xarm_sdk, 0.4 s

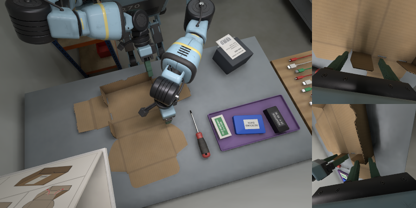R 445 -61 70, 58 0 -82, -82 -1 -58, 26. L 624 -54 40, 0 -1 -100, -100 -1 0, 90. Base. Camera 807 -120 703, -32 6 -95, 30 95 -4
right.set_servo_cartesian([445.3, -60.7, 69.8, -144.8, -0.2, -89.4])
right.set_gripper_position(204)
left.set_servo_cartesian([624.0, -54.3, 39.8, -179.8, -0.4, -89.2])
left.set_gripper_position(692)
base.move(0.0, 0.0, 0.0)

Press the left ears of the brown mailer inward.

right.set_servo_cartesian([445.4, -61.6, 65.9, -145.5, -0.4, -89.5])
right.set_gripper_position(198)
left.set_servo_cartesian([614.8, -54.9, 51.3, -179.8, -0.3, -89.2])
left.set_gripper_position(607)
